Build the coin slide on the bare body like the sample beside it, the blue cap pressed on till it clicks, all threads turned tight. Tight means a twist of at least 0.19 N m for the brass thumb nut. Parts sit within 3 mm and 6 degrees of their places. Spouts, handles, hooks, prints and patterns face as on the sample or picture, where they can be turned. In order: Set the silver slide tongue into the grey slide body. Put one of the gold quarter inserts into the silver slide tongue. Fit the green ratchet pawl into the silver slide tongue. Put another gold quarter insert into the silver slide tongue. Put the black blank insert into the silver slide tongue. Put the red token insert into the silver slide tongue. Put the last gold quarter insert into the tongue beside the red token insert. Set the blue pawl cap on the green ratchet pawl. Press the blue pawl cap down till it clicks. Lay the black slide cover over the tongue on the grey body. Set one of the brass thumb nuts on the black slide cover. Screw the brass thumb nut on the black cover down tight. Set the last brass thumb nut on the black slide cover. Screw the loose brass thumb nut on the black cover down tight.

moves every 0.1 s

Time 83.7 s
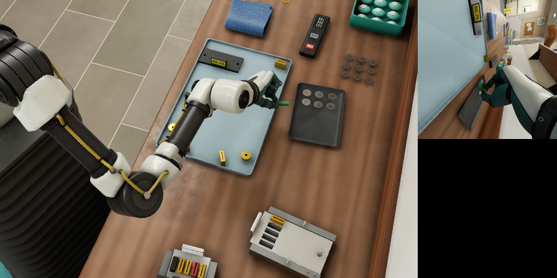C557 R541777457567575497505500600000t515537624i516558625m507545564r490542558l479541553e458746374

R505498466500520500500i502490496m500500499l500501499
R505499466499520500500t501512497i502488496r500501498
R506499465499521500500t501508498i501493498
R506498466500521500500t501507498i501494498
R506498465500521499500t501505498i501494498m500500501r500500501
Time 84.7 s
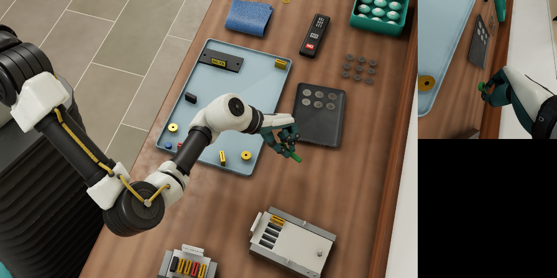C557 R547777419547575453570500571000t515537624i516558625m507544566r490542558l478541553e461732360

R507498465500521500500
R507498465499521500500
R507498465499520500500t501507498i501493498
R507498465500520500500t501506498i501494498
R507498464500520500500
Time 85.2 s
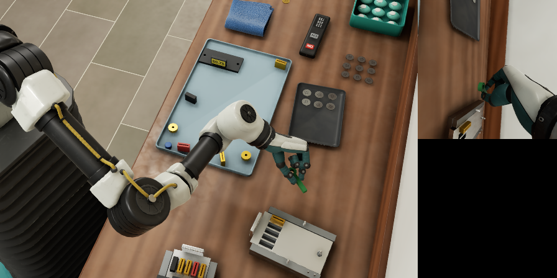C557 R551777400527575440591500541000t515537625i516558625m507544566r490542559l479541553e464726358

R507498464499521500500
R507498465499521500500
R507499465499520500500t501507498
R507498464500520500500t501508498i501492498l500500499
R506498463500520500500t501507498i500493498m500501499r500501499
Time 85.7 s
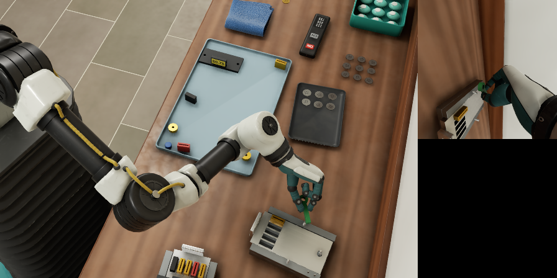C557 R554777381503575434600501506000t515537624i516558625m507544566r490542559l479541553e466726361

R507497463499520499500t501506498i500494498
R507498464499520499500i501493498
R507498464500520500500t501508497i501492497
R507498463500520500500t501509497i501491497m500500499r499500499
R506502467499518500500t502510497i502489496l500501499
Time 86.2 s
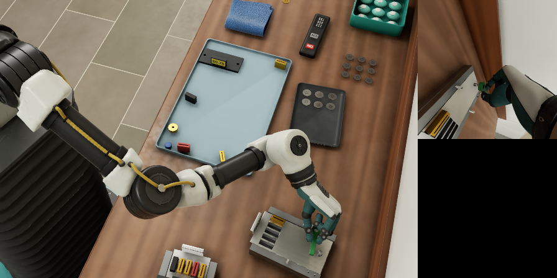C557 R558777361479575437595501469000t515537624i516558625m507545565r490543558l478541552e469729369

R504508473499515500500t501512496i502488496m500500499r500500498
R501510483499510500500t501513496m500500499
R500505493i502488496
R499500499t502511497i502489496
Rt501506498i501493497
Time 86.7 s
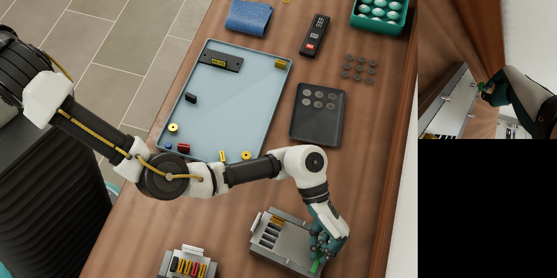C557 R559781354469574441589501455000t515538624i516557625m507545563r490543556l478542551e472733379

Rt501505499i501494498m500500501r500500501
Rl501499501
Rt501506498m500499502r500499502
Rl501499501
R498497501
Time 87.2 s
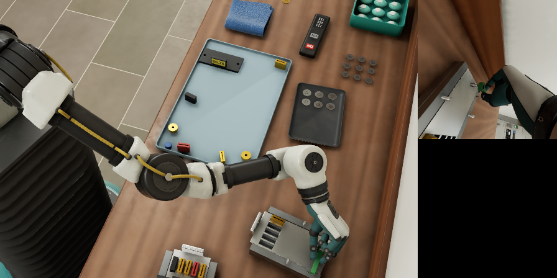C557 R559781354470574440589500455000t515537624i516558625m507544565r490542558l479541552e472733379

hold
hold
hold
R498498500500500499500
R497499501499501497500
R497501501498501497500
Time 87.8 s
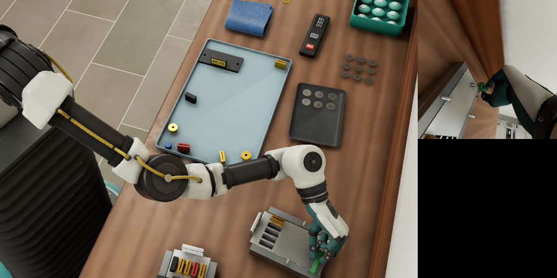C557 R559781354471574440589498454000t515537624i516558625m507544565r490542558l479541553e472733378

R498503501
R499504501
R498504501
R498504501
R498504500
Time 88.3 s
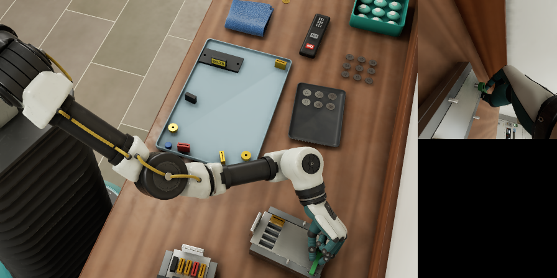C557 R559784354471574439589497454000t515537624i516558625m507544565r490542558l479541553e472735381

R498504500
R498504501
R498504501
R498503501
hold
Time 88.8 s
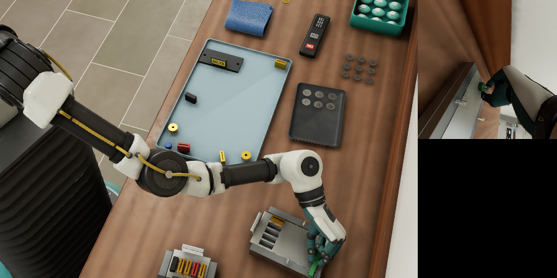C557 R559787354471574439589497454000t515537624i516558625m507544565r490542558l479541553e472736383

R498498500
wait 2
Rt501503499i501496499
Rt500501500i500499500
Rt500498500i500502500
Rt500496500i499504500
Rt500495500i499505500
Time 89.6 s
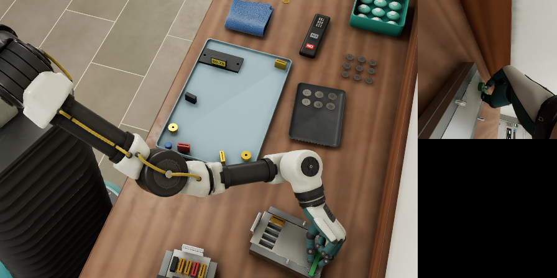C557 R559787354471574439589497454003t515534624i516561626m507544565r490542558l479541553e472736383

hold
Ri500501500
Rt501498500
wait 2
R498492504500499500500
R497480512500496500500t501499500
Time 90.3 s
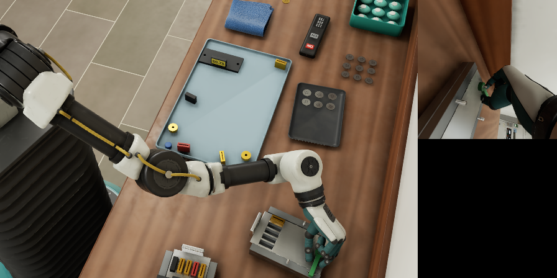C557 R559786354471574439589497455008t515531624i516563626m507544565r490542558l479541553e471736383

R496472525500492500500t500496500i499504500m500500502r500500502l500499502
R494476541500488500500m499501504r500499504l500499504
R493483553500484500500m499500504l500499503
R493491558500483501500i500501500m499501504r500500504
R494495559500483501500m500500502l500500502
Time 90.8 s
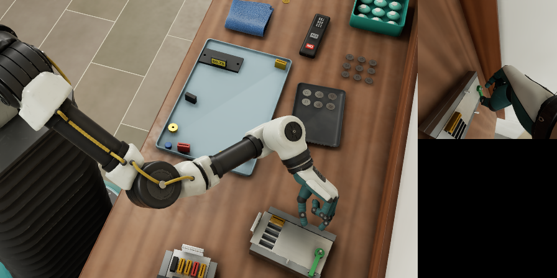C557 R557777375486574434597497476014t515527624i515567626m506544570r490541562l479539556e468737377

R495498559501483501500m500500502r500500502
R495499558501482500500m500500502r500500502
R494499557500482500500m500500502l500500502
R494498559500482500500m500500502r500499501
R494498558500483500500r500499501
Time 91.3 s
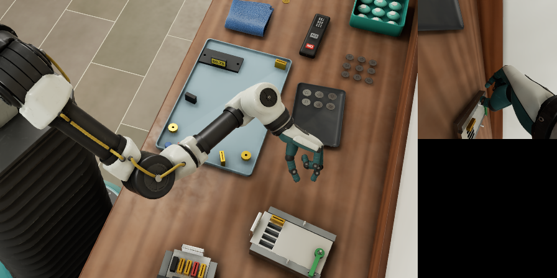C557 R555777406507574433600498508014t515527624i515567626m506544573r490541565l478539559e463748389

R494499558500483501500m500500501l501500501
R494499557500483501500m500500501
R494498557500482500500
R494498556501482500500
R494499556501482500500
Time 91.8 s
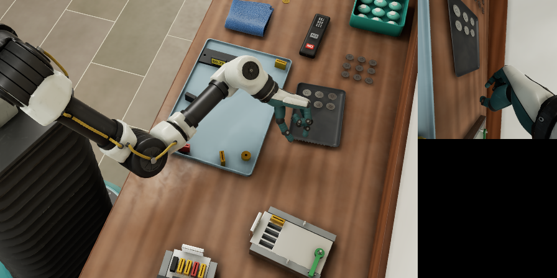C557 R553777435526574438593499538014t515527624i515567626m506544574r490540566l479539560e457755407

R494499557500482500500
R494499557500482500500
R494498557500482500500
R494498556500483500500
R494498557501482500500
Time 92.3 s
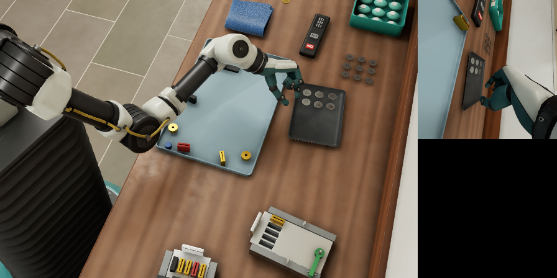C557 R552777466544574449576499565014t515527624i515567626m506544574r490540566l479539560e452756425

R494499556501482500500
R494499556500482501500
R494501556500482501500
R495505556500482500500
R495512549501484500500
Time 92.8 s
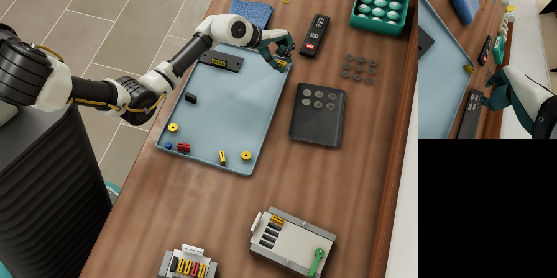C557 R550778495557574465552500585014t515527624i515567626m506544574r490540566l479539560e450751441

R496519537501488500500
R497521522500492500500
R498513509
hold
R498498499501500500500
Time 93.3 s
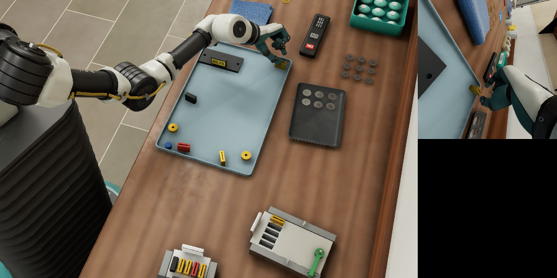C557 R549786507561574472541501591014t515527624i515567626m506544574r490540566l479539560e450747447

R498499499
hold
R500503499
R500508499t500503500i500495500
R499511499t500504500i500494500
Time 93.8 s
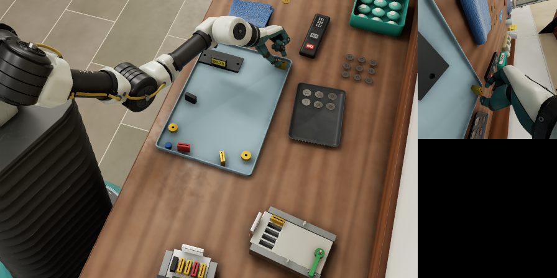C557 R549788507561575473541500591013t515527624i515566626m506544574r490540566l479539560e450747447

R498510500t500504500i500494500
R498506500t500504500i501493499
Rt500503500i501494500
R499499500t500503500i501495500
Rt500504500i500495500
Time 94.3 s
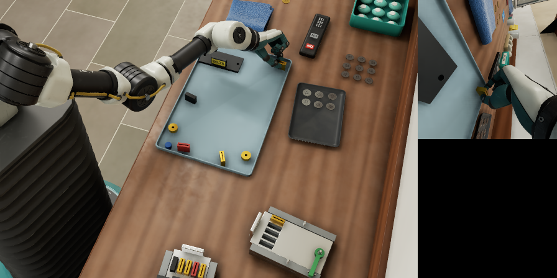C557 R549791507561575473541500591003t515532624i516557626m506544574r490540566l479539560e450747447

Rt501504499i501495498l500500499
Rt502511497i502489496m500500497r500500498l500500498
Rt502517494i503484493r500500497l500500497
Rm500500497
Rt502517494i503483493m500500497r500500497l501500497
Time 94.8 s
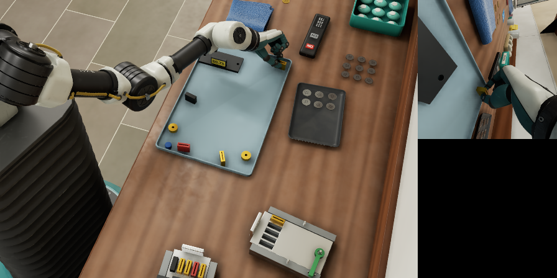C557 R549792507561575473541500591000t515534624i516555625m506544571r491540563l479539557e450747447

Rm500500497r500500497
R498497499m500500497l501501498
R498489499m500500497r500500497l500500498
R499477499
R500466500m500500497r499500497l500500498
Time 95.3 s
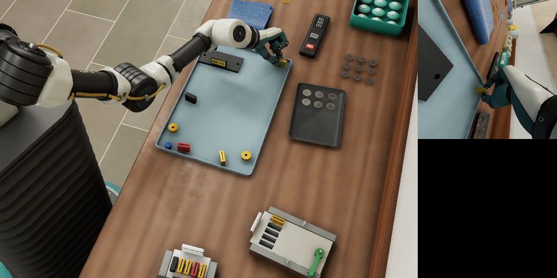C557 R549788506561575473541500591000t515535624i519555626m506544566r491540559l479540554e450747447

R499464500
R498474500t503516495m500500497r500501498l500501498
R499487500
hold
R499498500t504516495m500501499r499502499l500501499
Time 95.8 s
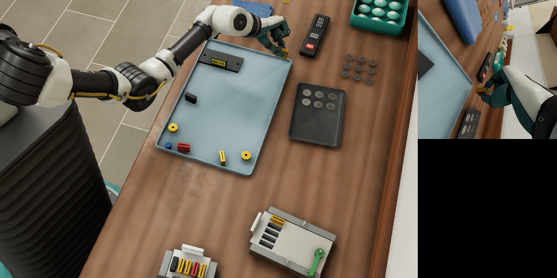C557 R549778506561575473541500591000t515535624i519555626m506544563r491541557l479540551e451747447

hold
hold
hold
B495502499
B484506495
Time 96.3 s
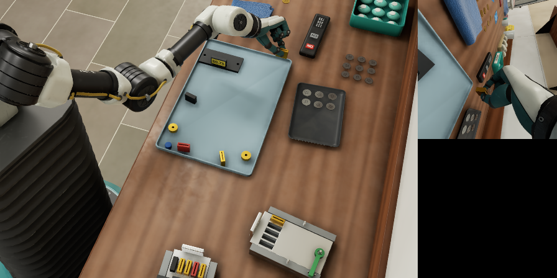C557 R549779506561575472541500591001t515535624i519555626m506545562r490542556l478541551e450747447

B471510491
R494493497501500499500 B460514488
B450518486
Rt505517494r500501500 B444521484
B442522483
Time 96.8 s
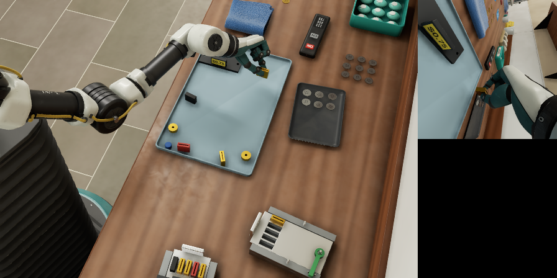C557 R532778485560575470545499589001t516535624i519555626m506545562r490542556l478541551e430748430

B443521482
B448519484
B453517486
B463514489
B475509492
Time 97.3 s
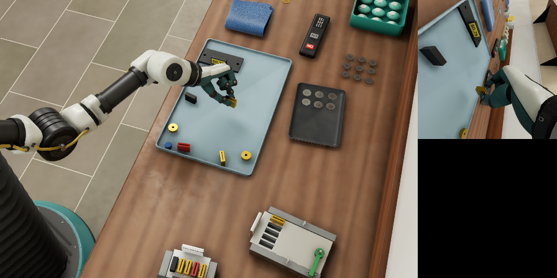C557 R510777461558574467550499586001t517535624i519555626m506545562r490543556l478541551e407747412

B488504496
hold
hold
R500500501
hold
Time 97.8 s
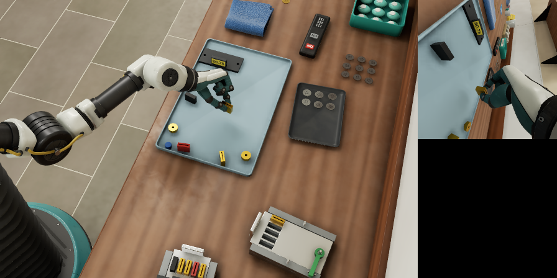C557 R509779458557575466551500586001t517535624i519555626m506545562r490543556l478541551e404747410

hold
hold
hold
hold
hold
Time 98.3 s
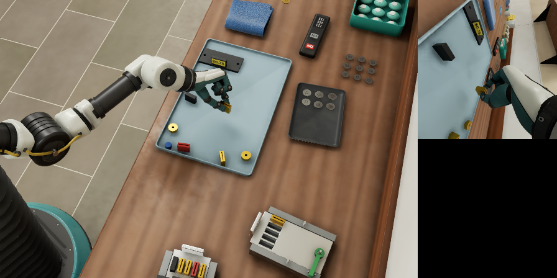C557 R508778458558575466551500586001t517535624i519555626m506545562r490543556l478541551e404747410

hold
R501487489
R504479475
R509481460500499500500
R512490450
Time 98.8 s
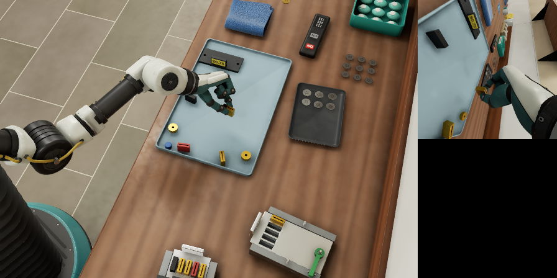C557 R510773450558574467550499586001t518535624i519555626m506545562r490543556l478541551e405749403

R514495445500499500500
R514497445500499500500
R514498445
R513497445500499500500
R513497445500498500500
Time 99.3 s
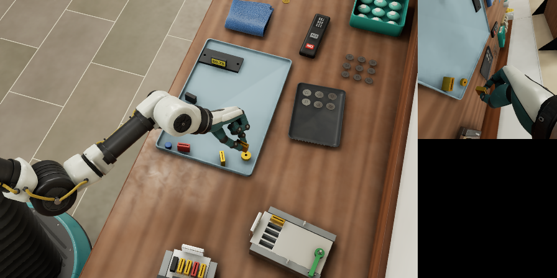C557 R518772421558575468549499587001t518535624i519555626m506545562r490543556l478541551e411751378

R514497444
R514498445500499500500
R513498445500499500500
R513499445499499500500
R514500445499499500500
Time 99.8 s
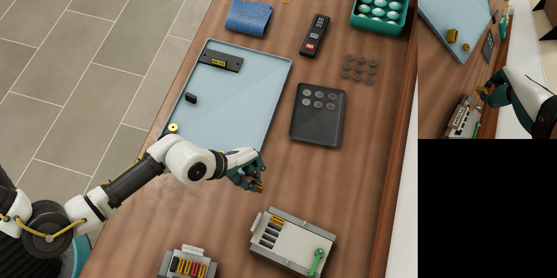C557 R526772392559575469546500589001t518535624i519555626m506545562r490543556l478541551e416742352

R513505446500499500500
R512510449500499500500
R509519461500499500500
R505523474
R501516489
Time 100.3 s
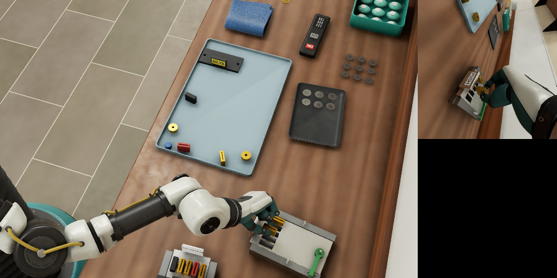C557 R533781370559575470545500589001t518535624i519555626m506545562r490543556l478541551e417735342

hold
R498499501
hold
R498498500
hold
hold
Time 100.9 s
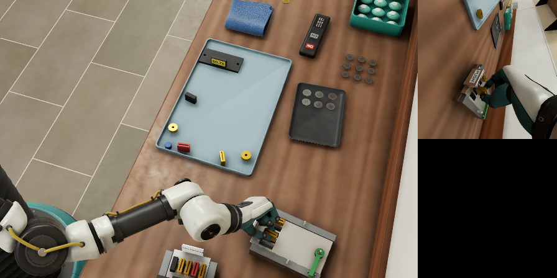C557 R533782369559575470545500589001t518535624i519555626m506545562r490543556l478541551e417736343

R498499500499499499500
R498500500499498498500
R497502500
R498503500500499499500
R498504500
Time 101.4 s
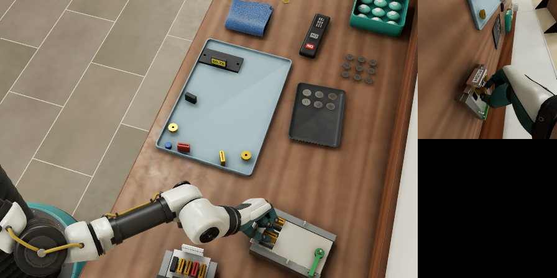C557 R533784369561573471543500590001t518535624i519555626m506545562r490543556l478541551e417736343

R498504501
R498503501
R498503500
R498503500
R498502501
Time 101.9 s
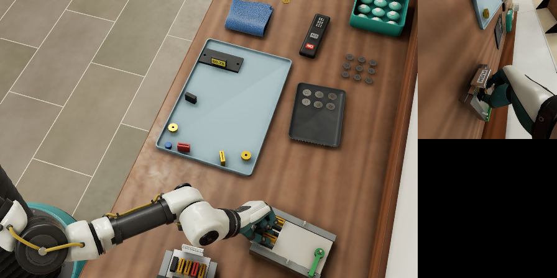C557 R533787369562573471543500590001t518534624i519555626m506545562r490543556l478541551e417737344

hold
hold
Rt502514495i500485494
Rt501506498i500494498
R499499500t500499500i501501500
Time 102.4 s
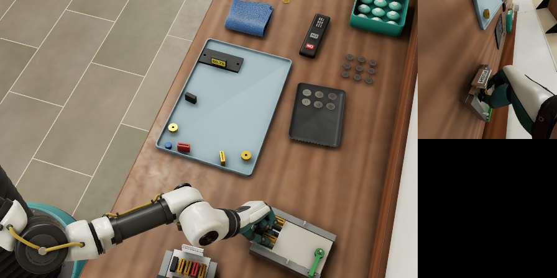C557 R533787369562573471543500590002t517533624i517556626m506545562r490543556l478541551e417738345

Rt501498500i502503500
Rt501497500i501504500
hold
hold
hold
R498497501
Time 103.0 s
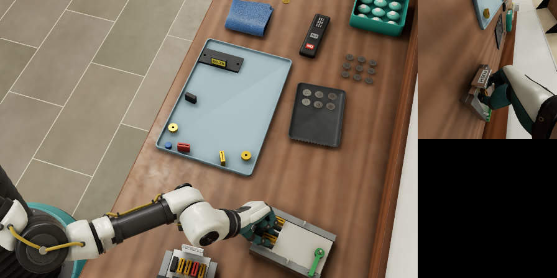C557 R533787369561573471543500590007t517530624i518560626m506545562r490543556l478541551e417738345

R496487506501503502500
R494474512502506504500t500496500i499505500m500500501r500500501l500500501
R491471521504509507500t499485500i499516500m500499505r500499502l500499503
R488478528506512509500t498487500i498515500m500498507r500498506l501497504
R486487533507514510500i498511500m500498508r500499504l501498505
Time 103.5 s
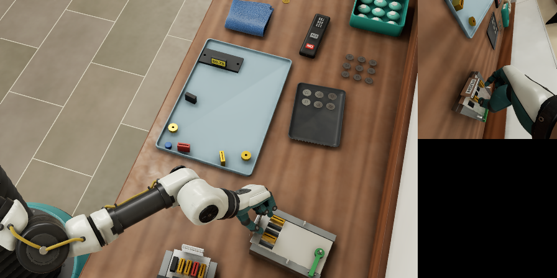C557 R529779376551580468553500585024t517519624i517573626m506544567r490542559l478540553e417737346

R486491534508515511500t499498500m500500506l500499503
R486494533508515510500t499500500i499501500m500500505r500500502l500500502
R487496532508515510500l500500502
R486498531509514509500r500500502
R486497531510514509500r500500502l501500502
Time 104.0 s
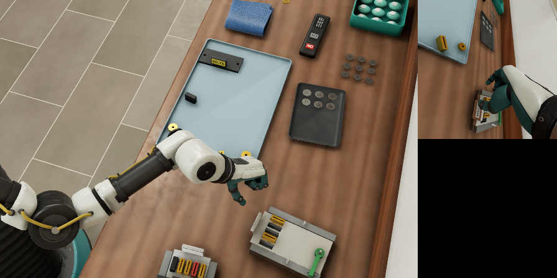C557 R522777393527592471574500568028t515517624i516576626m506543574r490541563l478539558e419742360

R485497531510515508500r500500502l501500502
R486497531511515507500
R485498531511515507500r500499501
R486498530511514507500r500499501
R485497531512514506500
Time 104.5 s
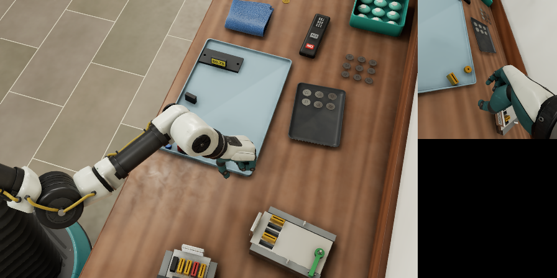C557 R514777410508599485589500546028t515517624i516576626m506543574r490540565l479539560e418744372

R485498530512515505500
R485497530512515504500
R485497530512514504500
R484498530513514503500
R484499530513515502500
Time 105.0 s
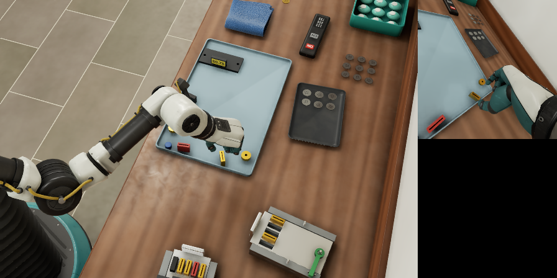C557 R507777426499600507598500521028t515517624i516576626m506543574r490540566l479539560e414748380

R484499529513515502500
R484499530513514501500
R483499530513514500500
R483499530513514500500
R484498530513515499500
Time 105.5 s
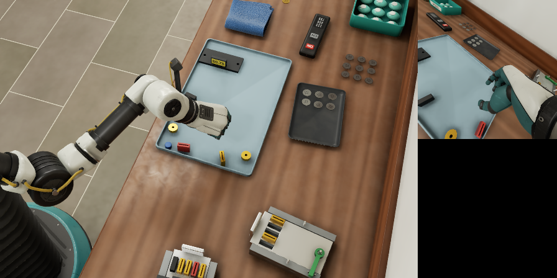C557 R499777442502595530600500495028t515517624i516576626m506543574r490540566l479539560e407753388

R483499530513515499500
R483500530513514498500
R483499530513514497500
R482500531512515496500
R482501531512515496500
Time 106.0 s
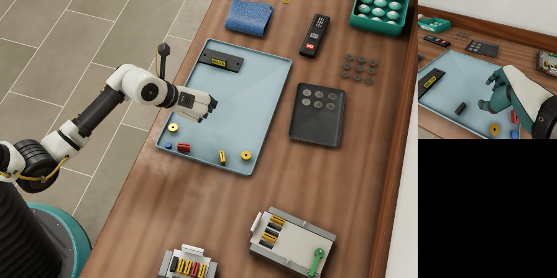C557 R491777459516586548595500469028t515517624i516576626m506543574r490540566l479539560e395757399

R482505531512515495500
R483509530512514494500
R485517526510512495500
R488523519507509496500
R493518511504505497500
